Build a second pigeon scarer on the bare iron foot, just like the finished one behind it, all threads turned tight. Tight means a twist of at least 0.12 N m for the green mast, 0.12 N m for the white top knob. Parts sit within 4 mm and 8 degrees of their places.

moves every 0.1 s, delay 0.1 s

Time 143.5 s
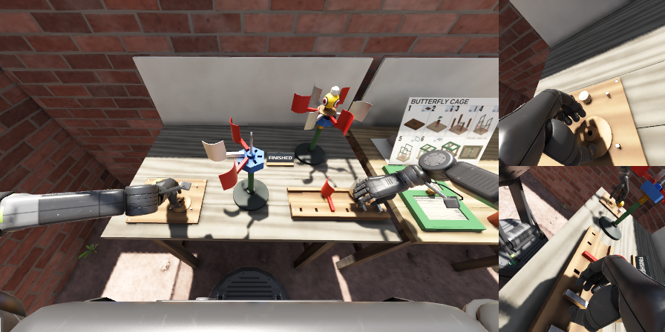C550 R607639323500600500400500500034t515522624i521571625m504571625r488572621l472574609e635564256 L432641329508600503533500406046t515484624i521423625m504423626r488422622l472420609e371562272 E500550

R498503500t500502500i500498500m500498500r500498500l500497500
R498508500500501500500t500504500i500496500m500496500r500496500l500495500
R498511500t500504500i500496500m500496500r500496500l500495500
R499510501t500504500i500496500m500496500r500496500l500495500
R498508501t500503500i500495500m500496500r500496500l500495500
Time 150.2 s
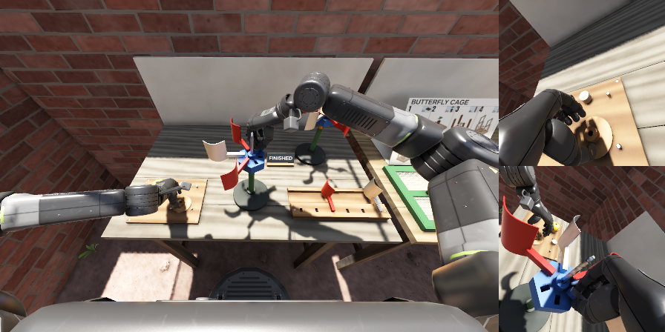C550 R507592349495600502407495536006t515535624i520557626m503554625r487551622l472550609e600560306 L433641329509600503533500406046t515484624i521423625m504423626r488422622l472420609e371562272 E500550

Rt498517494i500488496m501496498r501497499
R501499499t500501500i500500501m500500499r501500500l499500500
Rt500499500i500501500m500501500r500501500l499502500
Rt500499500i500501500m499502500r500502500l500501500
R501498498t499499500i500504500m500502500r500502500l500503500
R501495498t499498499i500503499m500503500r500503500l500504500
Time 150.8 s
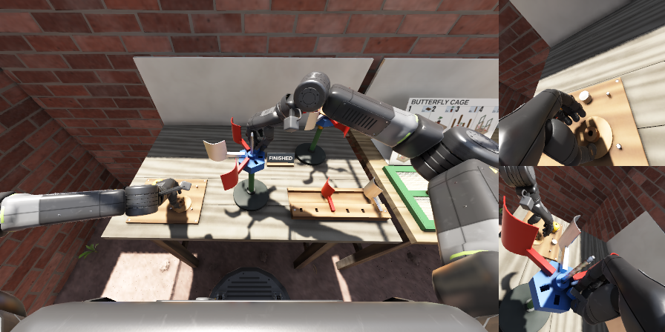C550 R507592349495600502407495536010t515533625i520558627m503556625r488553622l472551609e600560306 L433642329509600503533500406046t515484624i521423625m504423626r488422622l472420609e371562272 E500550

R501487498t499492500i500509499m500508500r500508499l499510500
R501478499t500488499i500512498m500513500r500513499l499517500
R500466499t500492500i501510499r500510499
R503457498m501507500r500510500l500509500
R517455493500496500500i501501500r500507500l501507500
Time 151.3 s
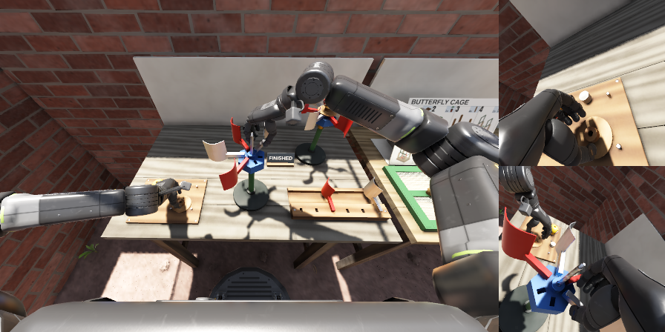C550 R507586349495600502407495536032t515523624i520571625m503569625r488565621l472567609e599557306 L433641329509600503533500406046t515484624i521423625m504423626r488422622l472420609e371562272 E500550

R534462486500491499500e519483488
R552478479499486498500i500499500
R562492475499483498500
R567504474499485498500
R568509475499487498500
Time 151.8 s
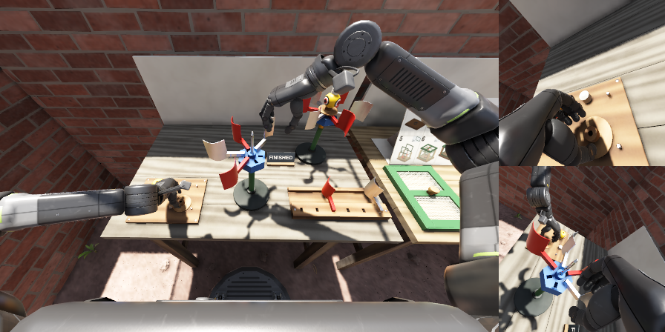C550 R523571343497600501403497522034t515522624i521571625m504571625r488572621l473574609e609551300 L433641328509600503533500406046t515484624i521423625m504423626r488422622l472420609e371562271 E500550

R567515477499490498500e538508457
R566520480499490498500
R565526484500492498500
R563531487500493498500
R562533488
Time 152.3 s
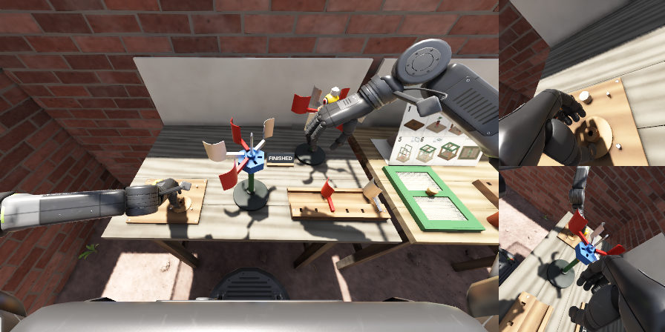C550 R553579333499600500400499505034t515522624i521571625m504571625r488572621l473574609e625557281 L432642329509600503533500406046t515484624i521423625m504423626r488422622l472420609e371563272 E500550

R562534489
R561534489
R561534490
R561534490
R562535490
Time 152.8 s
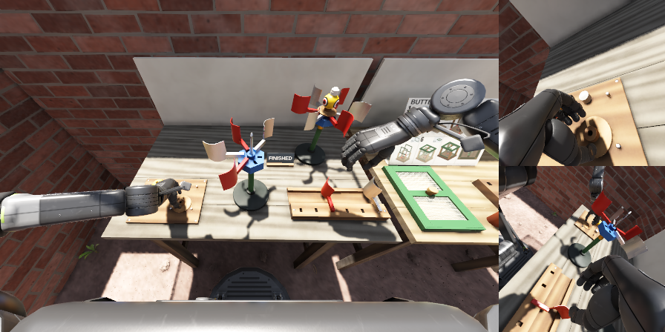C550 R582595329500600500400500502034t515522624i521571625m504571625r488572621l473574609e634559262 L432642329509600503533500406046t515484624i521423625m504423626r488422622l472420609e371563272 E500550

R562534490
R561535490
R558537490
R552540491
R538545494
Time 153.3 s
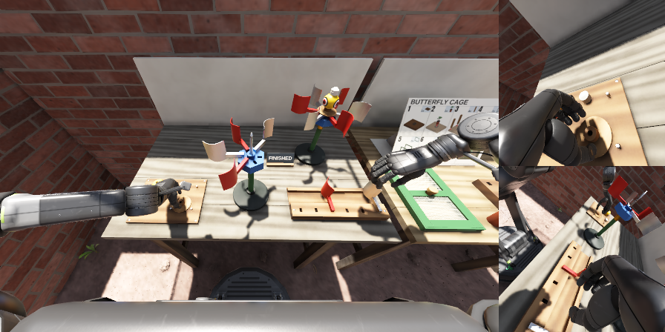C550 R611612324500600500400500502034t515522624i521571625m504571625r488572621l473574609e636558252 L432642329509600503533500406046t515484624i521423625m504423626r488422622l472420609e371563272 E500550

R523551496
R508547499e497511509
R502539500e497510509
R499527500e498507507
R499520500e498507505
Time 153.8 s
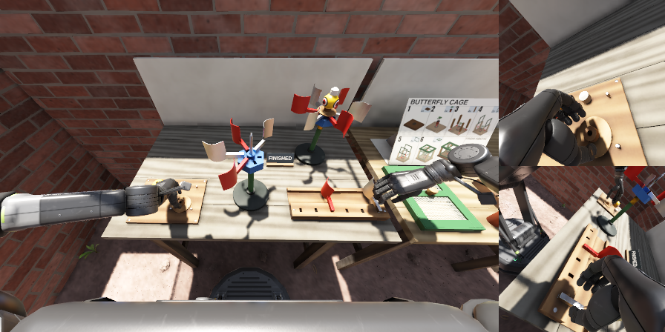C550 R622634323500600500400500502034t515522624i521571625m504571625r488572621l473574609e635563254 L432642329508600503533500406046t515484624i521423625m504423626r488422622l472420609e370563272 E500550

R499510500500500500500e499503504
hold
R499499500
hold
hold
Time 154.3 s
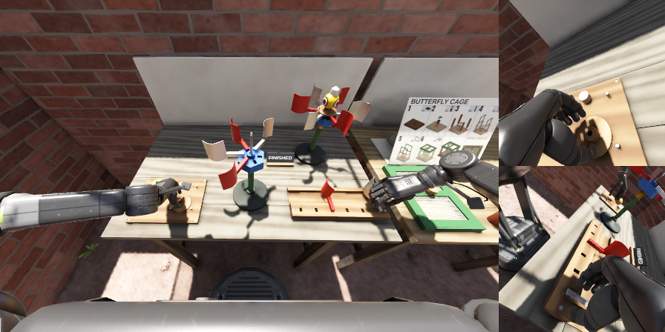C550 R622639323500600500400500501034t515522624i521571625m504571625r488572621l473574609e635564256 L432641329508600503533500406046t515484624i521423625m504423626r488422622l472420609e371562272 E500550

hold
hold
R498499500
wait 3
R498503500t500502500i500498500m500498500r500498500l500498500
R497507501t500504500i500496500m500496500r500496500l500495500
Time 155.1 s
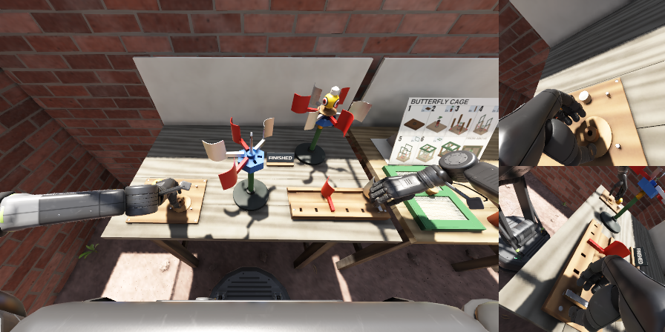C550 R622639323500600500400500501034t515522624i521571625m504571625r488572621l473574609e635564256 L432641329508600503533500406046t515484624i521423625m504423626r488422622l472420609e371562272 E500550

R497511501t500504500i500496500m500496500r500496500
R498511500t500504500i500496500m500496500r500496500l500495500
R499508500t500503500i500496500m500496500r500496500l500495500
R499505500t500503500i500496500m500496500r500496500l500495500
Rt500503500i500495500m500496500r500496500l500495500
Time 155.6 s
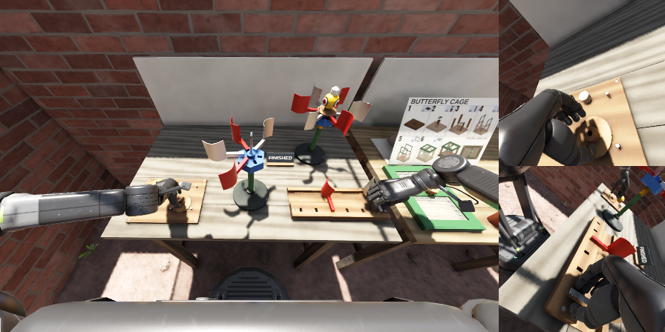C550 R621643323500600500400500501022t515527624i521565625m504565625r488566621l473566609e634566257 L432641329508600503533500406046t515484624i521423625m504423626r488422622l472420609e370562272 E500550

Rt500504500i500495500m500495500r500496500l500495500
Rt500504500i500495500r500496500l500495500
Rt500504500i500495500m500495500r500496500l500495500
Rt500504500i500495500m500495500r500496500l500495500
Rt500504500i500494500m500495500r500496500l500495500
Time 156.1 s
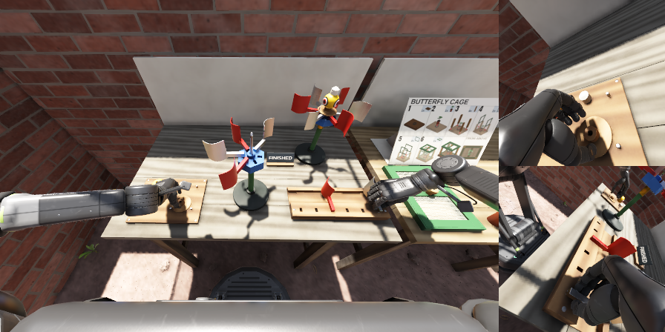C550 R621644323500600500400500501011t515532624i521559626m504558625r488560621l473559609e634566257 L432641329508600503533500406046t515484624i521423625m504423626r488422622l472420609e371562272 E500550

Rt500499500m500499500r500496500l500495500
Rt501513496i500493497m500498498r500494500l500497500
Rt503526490i499487494m500495497
R500499499t504535483i499483491m500492495
R500495499t504533484m501492496r501495498l500498499
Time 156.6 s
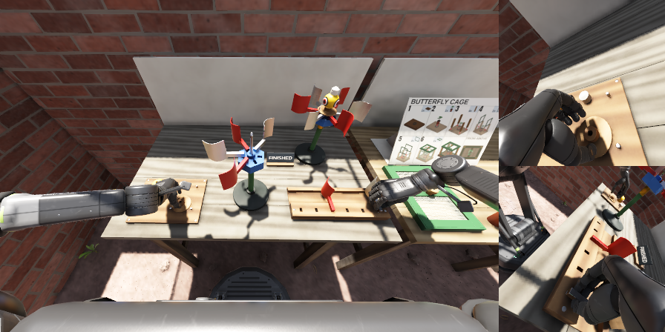C550 R621644323500600500400500501007t515534624i521556626m504556625r487554622l473554610e634566257 L432641329508600503533500406046t515484624i521423625m504423626r488422622l472420609e371562272 E500550

R499488499t503533484i498481491m501491496r501494497l500497499
R499476499
R499463499500501500500m500492497
R496447499500505500500
R490438500500510500500
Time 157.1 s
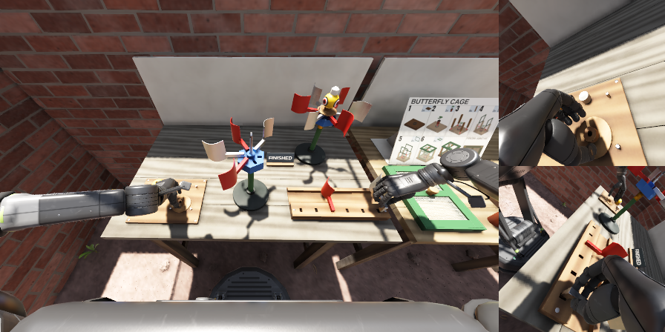C550 R621635323500600500400500502006t517534624i525556625m504555624r488553621l473552609e635564255 L432641329508600503533500406046t515484624i521423625m504423626r488422622l472420609e370562272 E500550

R473441501500518500500
R455453502500526501500
R441468502500533501500
R436475503500538501500
R439481502500538501500i494480491r500496498l501499500
